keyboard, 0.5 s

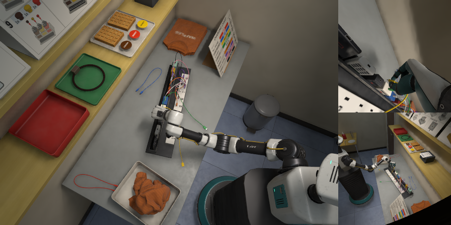R -32 1186 582, 11 88 47, -98 0 21, 0, tips 17 37 124, 16 55 125, 7 44 66, -10 42 59, -21 41 53. Base. Camera 1352, 2 89 45, 100 -2 0

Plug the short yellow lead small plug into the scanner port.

> d1
